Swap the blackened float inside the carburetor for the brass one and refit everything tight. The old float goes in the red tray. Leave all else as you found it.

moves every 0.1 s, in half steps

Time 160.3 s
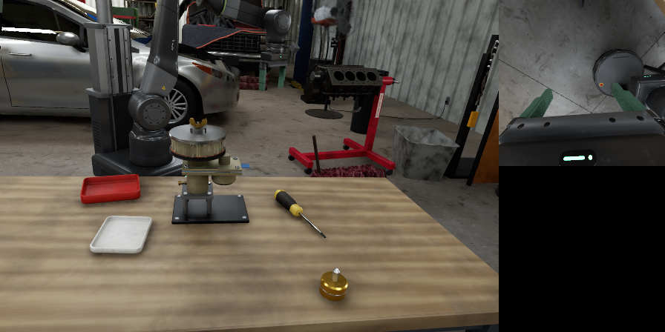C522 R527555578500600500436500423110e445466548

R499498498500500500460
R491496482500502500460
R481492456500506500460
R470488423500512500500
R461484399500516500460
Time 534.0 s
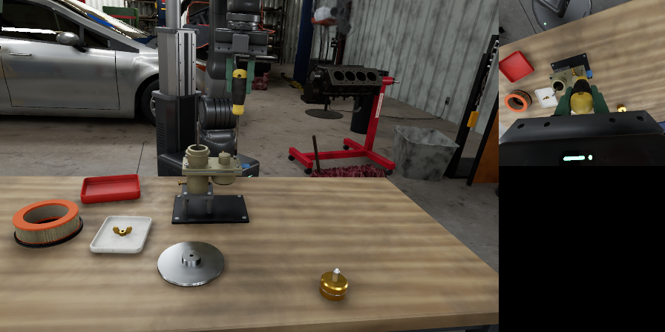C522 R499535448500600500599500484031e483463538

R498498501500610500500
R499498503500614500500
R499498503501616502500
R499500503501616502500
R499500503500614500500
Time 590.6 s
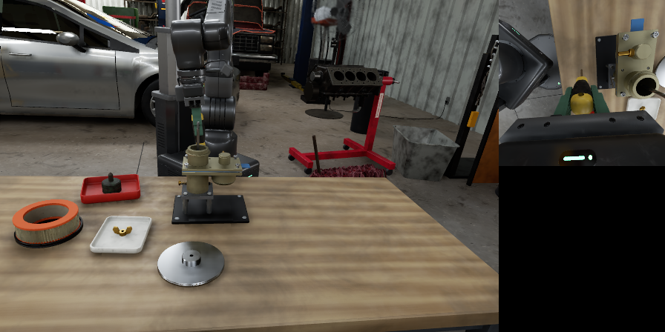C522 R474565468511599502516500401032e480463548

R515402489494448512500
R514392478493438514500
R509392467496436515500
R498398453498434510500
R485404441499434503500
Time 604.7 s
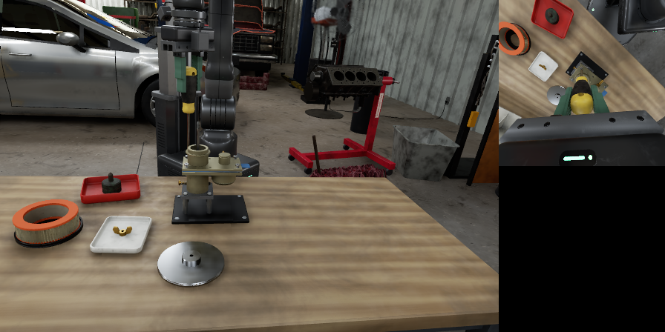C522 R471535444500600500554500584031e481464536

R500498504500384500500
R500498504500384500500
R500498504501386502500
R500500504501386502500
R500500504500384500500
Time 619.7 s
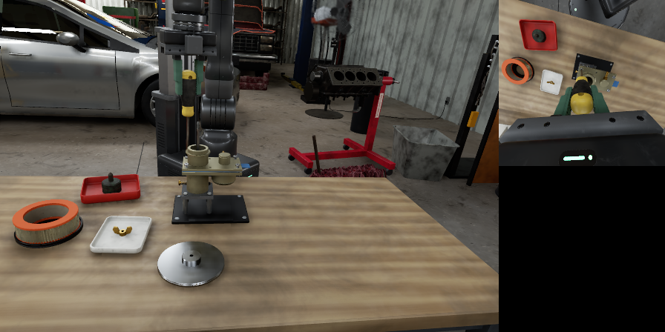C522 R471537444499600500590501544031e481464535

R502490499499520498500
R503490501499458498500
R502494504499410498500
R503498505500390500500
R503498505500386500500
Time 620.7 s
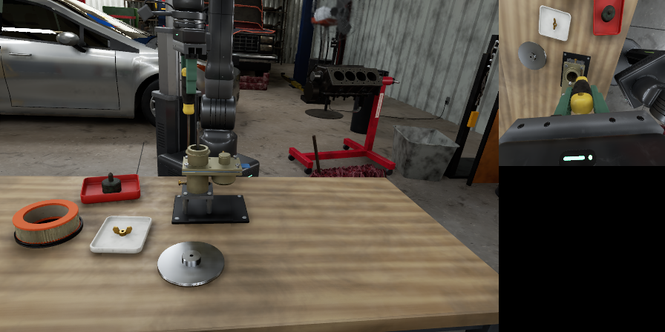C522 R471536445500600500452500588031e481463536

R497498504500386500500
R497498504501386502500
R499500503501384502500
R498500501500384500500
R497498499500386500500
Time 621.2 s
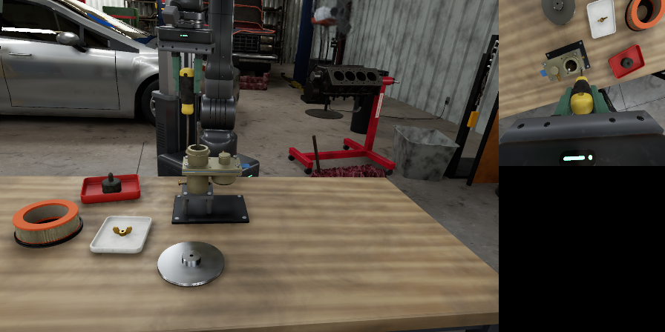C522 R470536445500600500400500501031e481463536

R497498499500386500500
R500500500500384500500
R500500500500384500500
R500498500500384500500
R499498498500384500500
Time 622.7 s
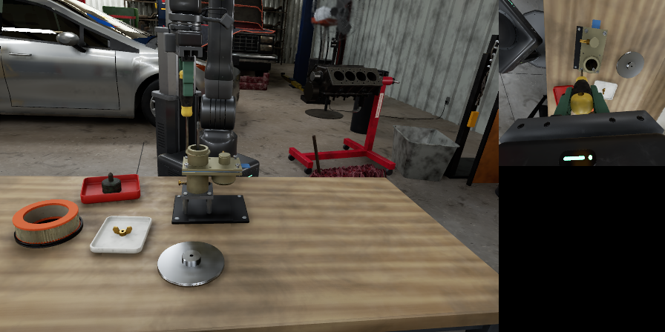C522 R470537444500600500533500405031e481464535

R501504502500536500500
R501504502500570500500
R501504502500586500500
R502506504500588500500
R502506504500588500500
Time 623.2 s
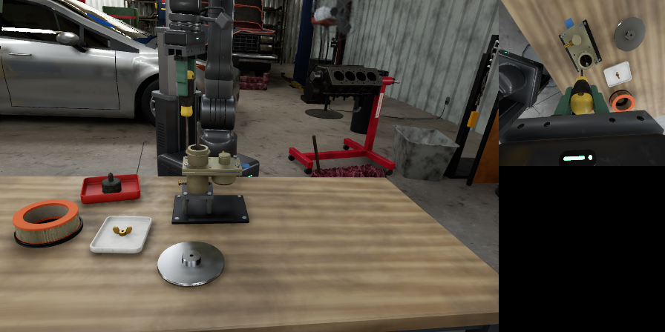C522 R470537445500600500469500405031e481464535

R502506504500590500500
R501506502500590500500
R502506504500590500500
R502506504500588500500
R504506503500588500500
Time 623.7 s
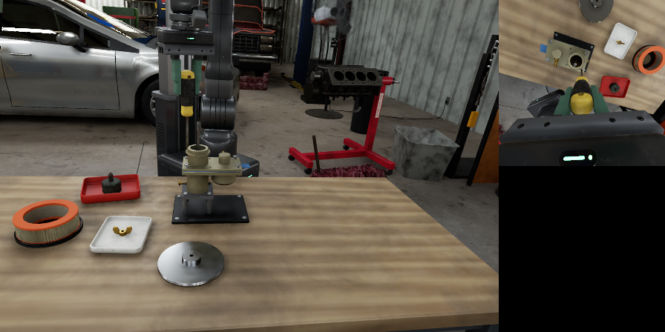C522 R470537445500600499413500450031e481463536

R504506503502584499500
R504506503502580499500
R504506503502578499500
R504506503502578499500
R504506503502578499500
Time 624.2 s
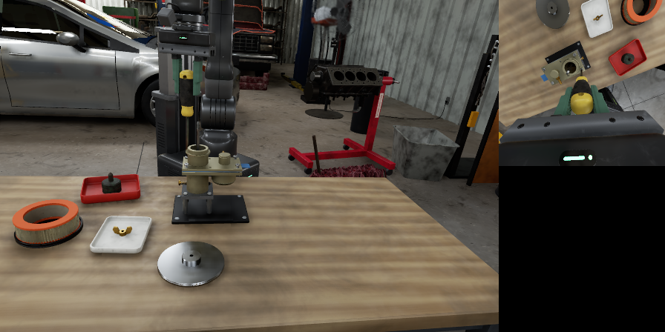C522 R470537445500600499402500521031e481463536

R504506503502578499500
R504506503502576499500
R504506503502576499500
R503506501502578499500
R504506500502578499500
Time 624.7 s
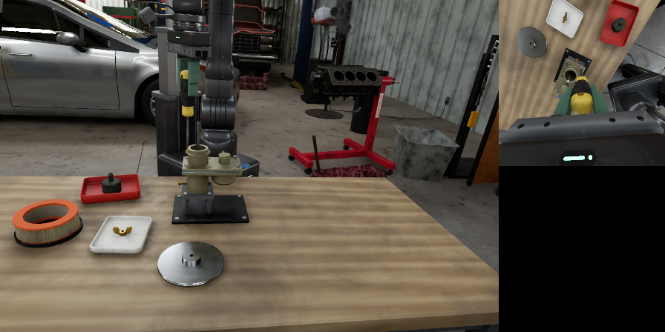C522 R470537445499600500439500579031e481463536

R504506500502578499500
R503506501499578498500
R503506501499576498500
R503506501499576498500
R504506498501578497500
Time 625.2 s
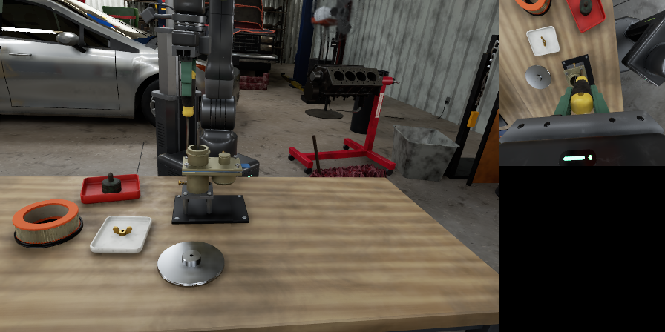C522 R471537445499600500511501599031e481463536

R504506498501578497500
R502506499501578497500
R503506501499578498500
R502506499499578498500
R502506499499576498500
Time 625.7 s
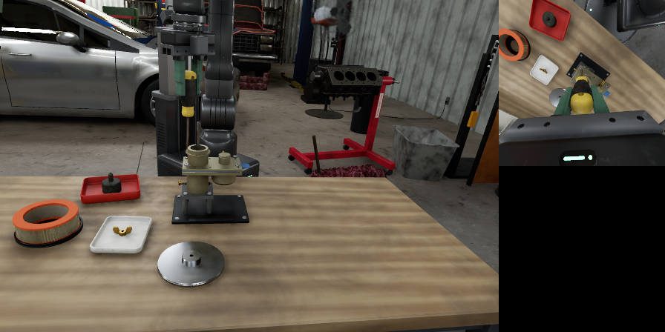C522 R471537444499600500573501568031e481464535

R502506499499576498500
R502506499499572498500
R502506499499546498500
R502506499499518498500
hold
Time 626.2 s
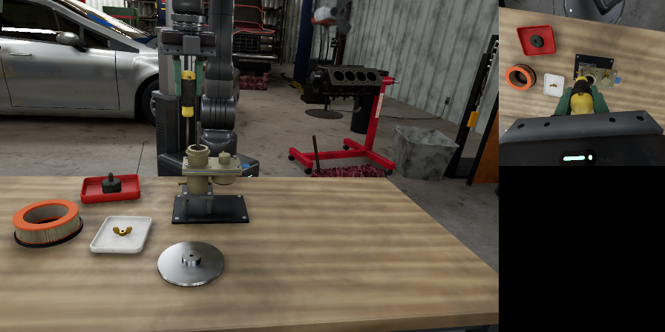C522 R470537444499600500594501534031e481464535

hold
R503500501
R503492501499494498500
R504492500499458498500
R504494503500418500500
R502498504500400500500
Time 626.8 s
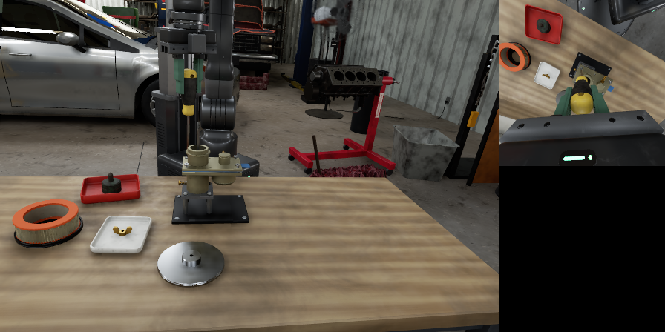C522 R471536444500600500579500561031e481464535

R502498504502396499500
R502498504500394500500
R502500504500394500500
R500500504500394500500
R500500504500402500500
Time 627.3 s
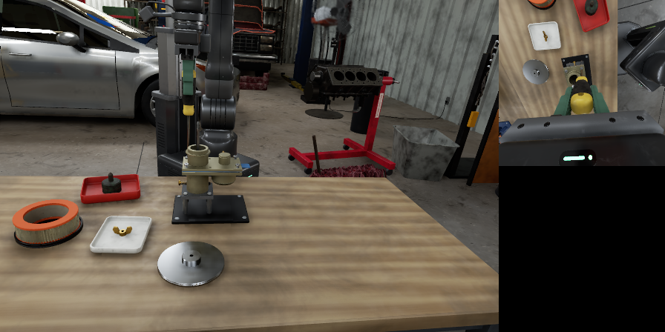C522 R471536445500600500494500600031e481464536

R499506503500438500500
R501510502
R501510502
hold
hold
R503506501502530499500
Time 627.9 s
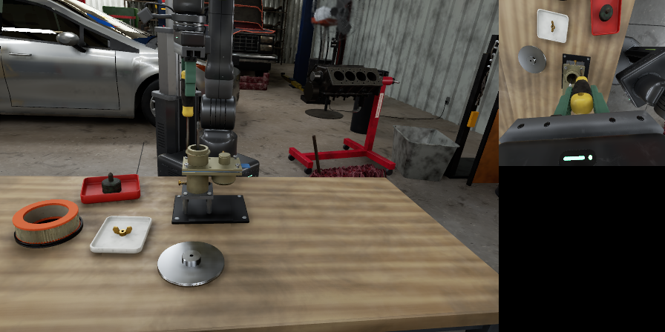C522 R471537445499600499467500594031e481463536

R504506500502558499500
R504506500502570499500
R503506501501572497500
R503506501501572497500
R503506501501572497500
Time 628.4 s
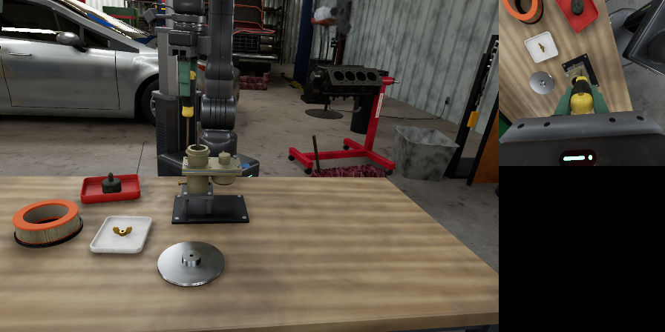C522 R471537445499600500519500598031e481464535

R503506501501572497500
R502506499499572498500
R502506499501572497500
R502506499501572497500
R502506499499572498500
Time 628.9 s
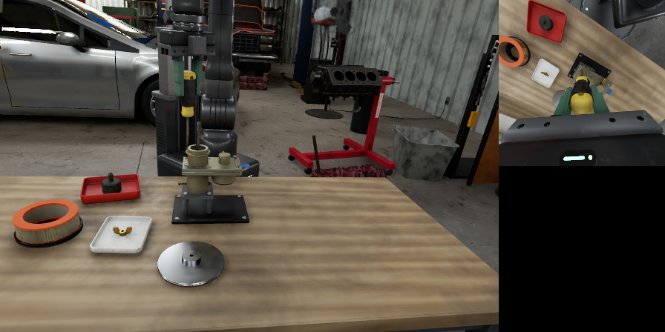C522 R470537444500600500579500562031e481464535

R503506501500568500500
R503506501500544500500
hold
hold
R502506499
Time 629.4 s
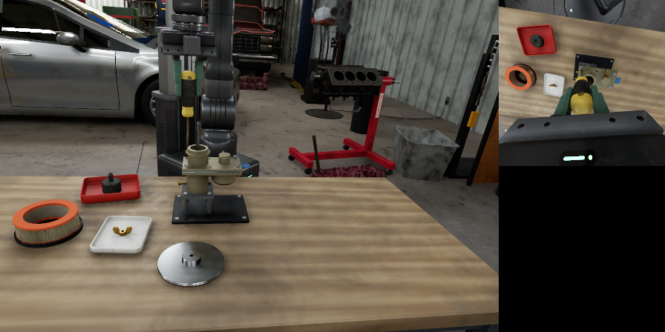C522 R471537444499600500594501534031e481464535

R502504499
R503498501
R503492501499494498500
R504492503499458498500
R504496503499418498500
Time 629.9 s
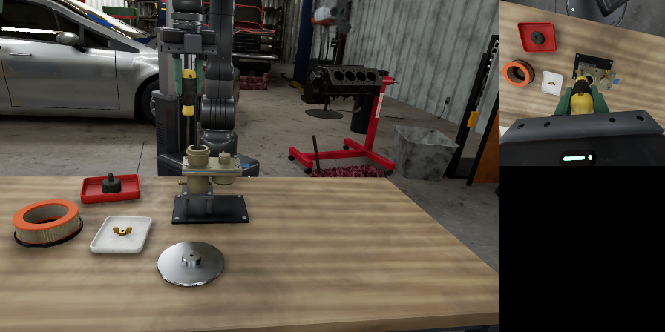C522 R471536444500600500589500546031e481464535

R502498504500398500500
R502498504500396500500
R502498504500396500500
R500500504500394500500
R500500504500394500500
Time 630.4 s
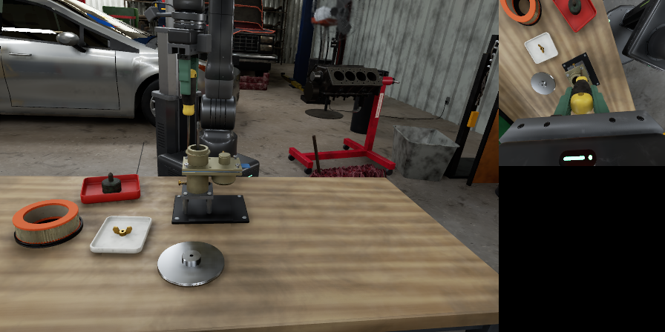C522 R471536445500600500513500599031e481464536

R500498504500394500500
R500498504500394500500
R499498503500396500500
R499498503500396500500
R497498504500394500500
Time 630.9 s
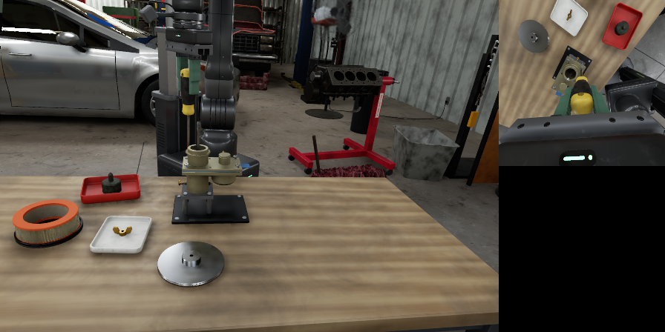C522 R471536445500600500425500566031e481463536

R496500502500394500500
R498500501501394502500
R500498500501394502500
R500500500500402500500
R498506501500438500500
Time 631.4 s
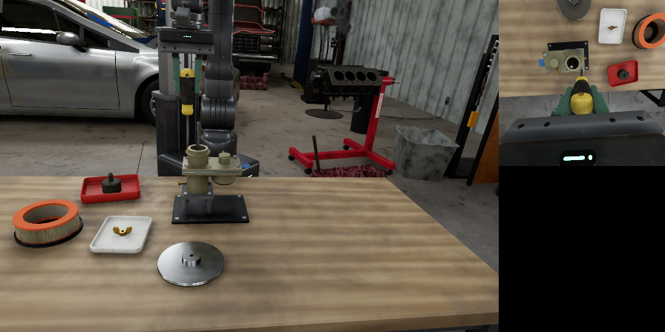C522 R470536445500600500401500484031e481463536

R499512503
R501508502500496500500
R501506502
hold
hold
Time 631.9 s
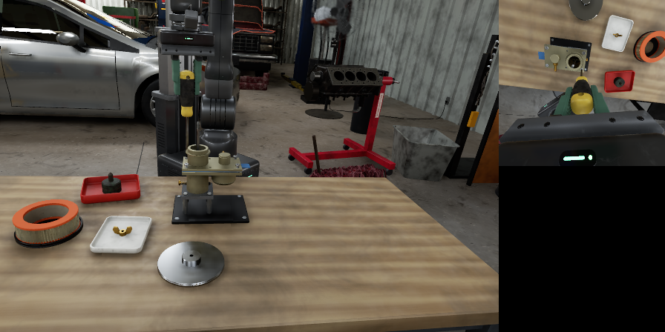C522 R470537445500600500406500466031e481463536

R502506504500532500500
R504506503500564500500
R504506503500578500500
R503506501502578499500
R503506501502578499500
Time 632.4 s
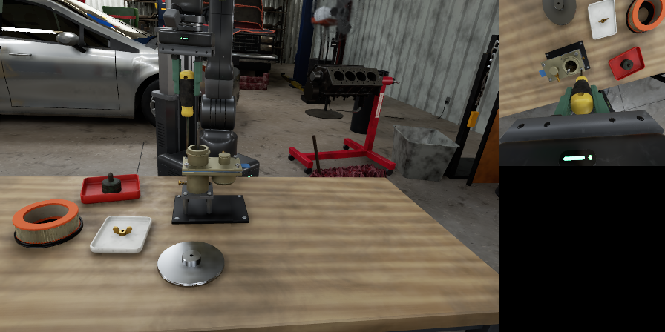C522 R470537445500600499401500516031e481463536

R504506503502580499500
R504506503500580500500
R504506503500576500500
R503506501502558499500
R500500500500484500500
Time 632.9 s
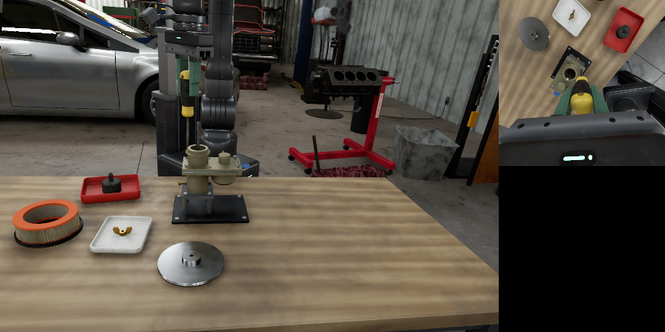C522 R470537445499600499430500571031e481463536

hold
hold
hold
hold
R501502502
R501506502500502500500
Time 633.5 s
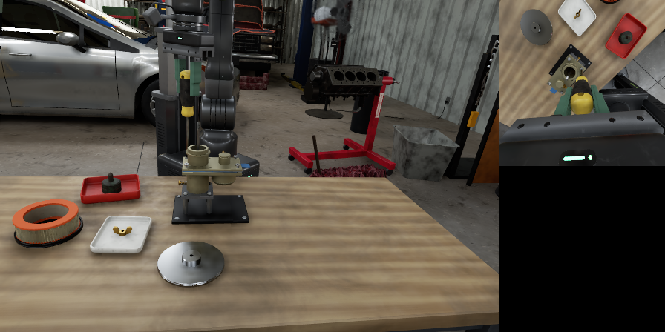C522 R470537445500600499420500560031e481463536

R503506501500518500500
R503506501500534500500
R503506501500542500500
R502506499500540500500
R502506499500528500500
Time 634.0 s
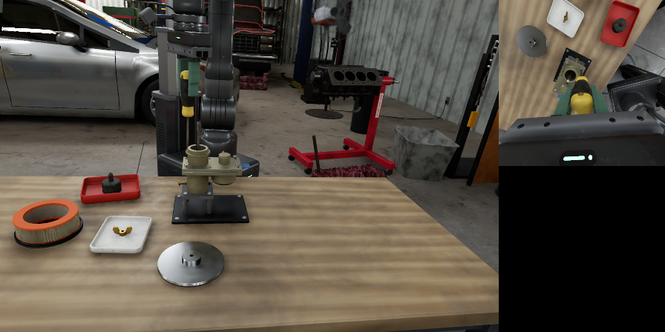C522 R471537445499600500438500578031e481463536

hold
hold
R501500502
R501490502500496500500
R498474501500456500500
R498460501500412500500
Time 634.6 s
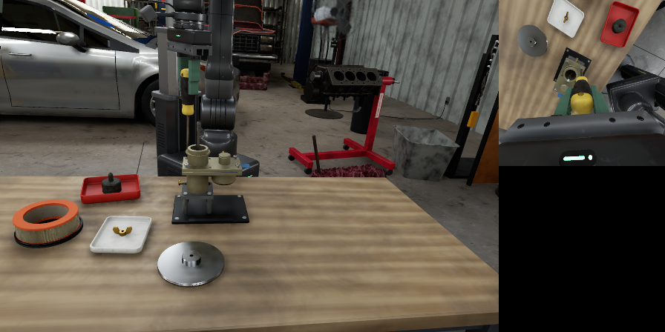C522 R471536445499600500437500578031e481464536

R497458504500390500500
R499460503500386500500
R504464503502386499500
R512472503502386499500
R526486503500386500500
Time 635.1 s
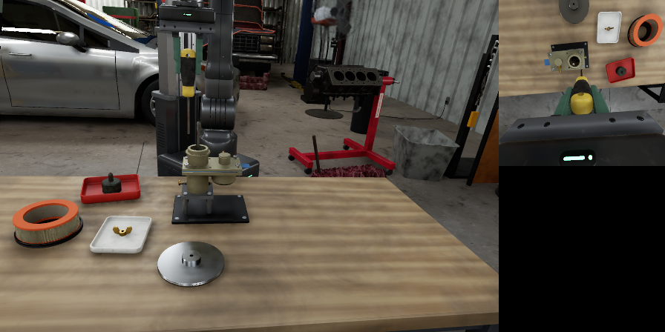C522 R471526445500600500403500477031e481463537

R537494504500386500500
R545498501500388500500
R550500494500392500500
R569500477499392498500
R585500460499390498500
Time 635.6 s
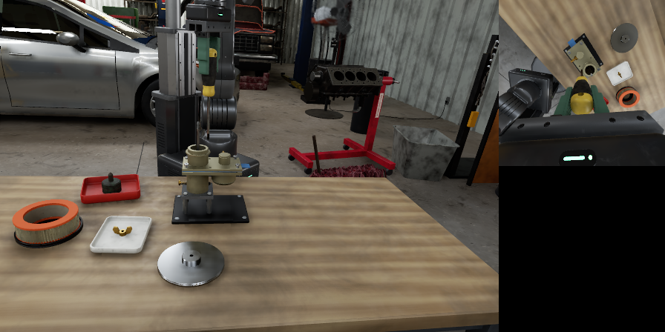C522 R482525444500600500460500408031e482464536

R588502452500392500500
R578504459500398500500
R550510474499396498500
R522516490499392498500
R506522499499390498500
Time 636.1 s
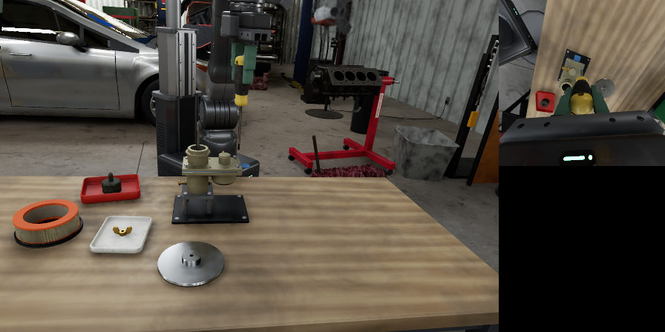C522 R500527434500600501556501417031e487465525

R503526501500388500500
R503528501500386500500
R504528503500392500500
R502518504499432498500
hold
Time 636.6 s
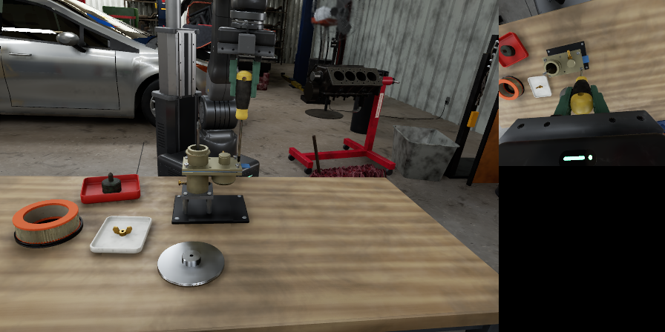C522 R501534434500600501600500504031e487465525

hold
R501498502500500500500
hold
R499500503499500503500
R497502504
R497508504
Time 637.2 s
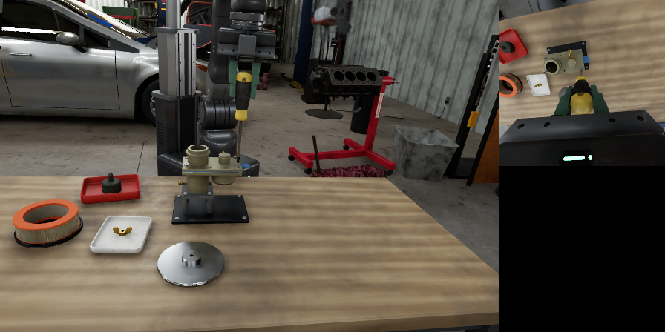C522 R501535434499600500600501505031e487465525

R499512503500508500500
R499510503500548500500
R496506502500592500500
R496504502500614500500
R497504504501618502500
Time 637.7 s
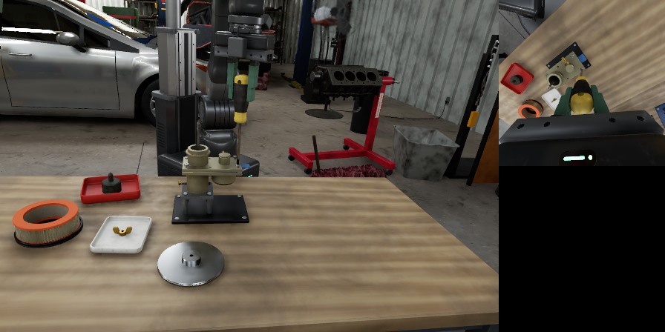C522 R500536434500600500587500451031e487465525

R497504504501620502500
R497504504501620502500
R498504505503620501500
R498504505503618501500
R501504506501618502500
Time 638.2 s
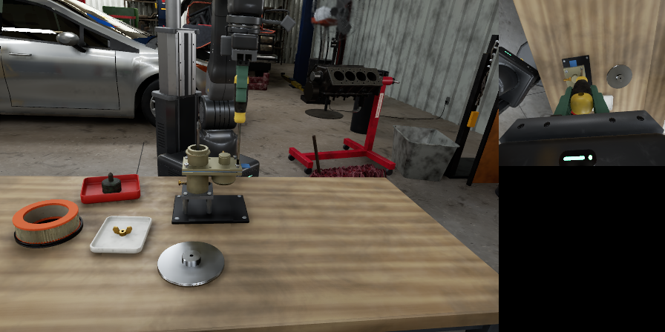C522 R500536435501600500496500400031e487465525

R501504506503620501500
R501504506502620499500
R501504506502620499500
R503504505502620499500
R504504505502620499500
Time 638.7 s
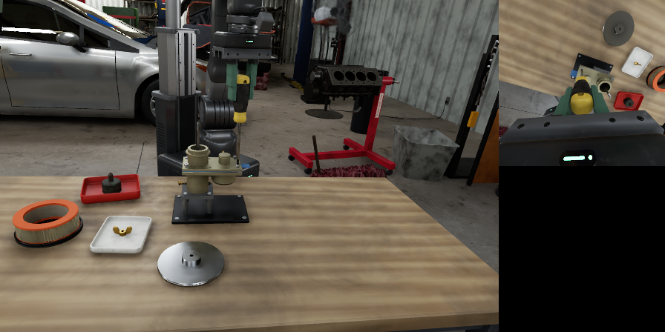C522 R500536436501600499409500458031e486465527

R504504505502618499500
R504504503502618499500
R504504503502620499500
R504504500502620499500
R504504500502620499500
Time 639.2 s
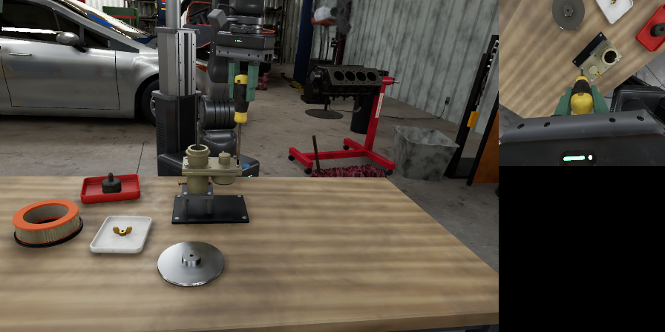C522 R501536436500600499422501562031e487465527

R503504501500620500500
R503504501499618498500
R502504499499618498500
R502504499500620500500
R502504499500620500500
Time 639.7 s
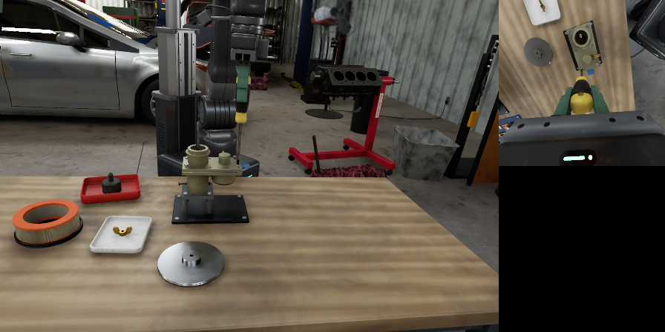C522 R501536435500600499520501598031e487465526

R499504498500620500500
R499502498500612500500
R500496500500570500500
R501490502500518500500
R502490504500458500500
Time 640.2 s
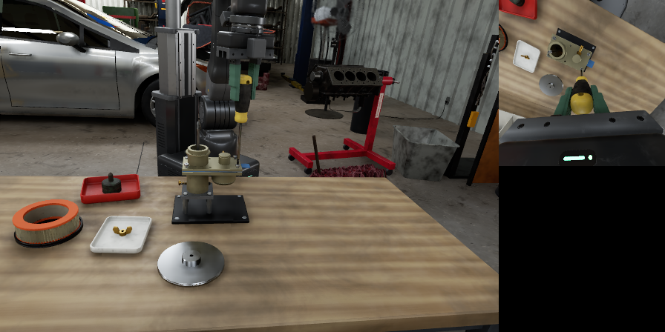C522 R501536435500600500580500560031e487465525

R502494504500410500500
R502498504500388500500
R500498504500386500500
R500498504500386500500
R500498504500386500500
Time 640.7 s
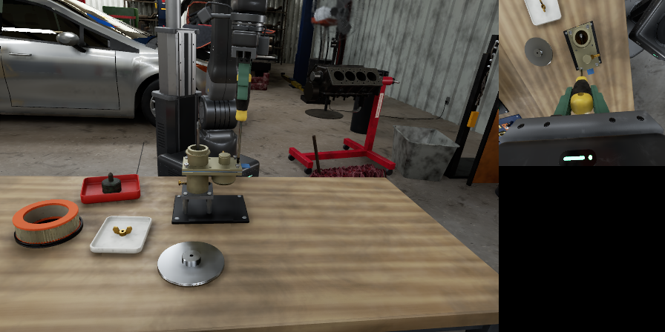C522 R501535435500600499497501600031e487465526

R498500505500386500500
R498500505500384500500
R497498504500384500500
R497498504500386500500
R497498504502386499500
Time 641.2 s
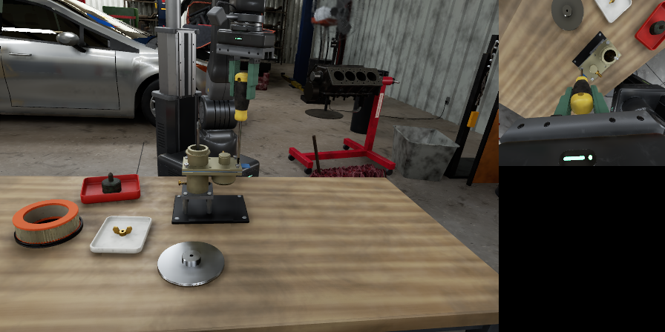C522 R501535436500600499411501546031e486465527

R496498502500384500500
R497498499500384500500
R498498501500384500500
R498498501500386500500
R498498501500386500500
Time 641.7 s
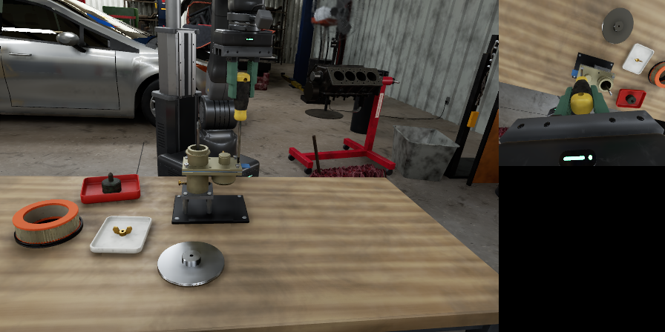C522 R500535436501600501417501444031e486465526

R497500499500384500500
R499500498500384500500
R500500500500386500500
R502498499500386500500
R502498499500384500500
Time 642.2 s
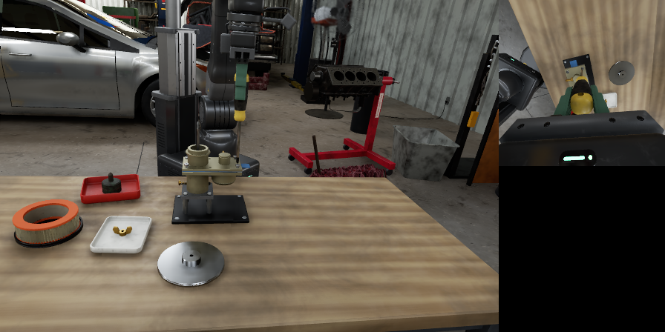C522 R500535435500600501509501400031e487465525

R502500499500392500500
R501502502499432498500
R501502502
R499504503498496501500
hold
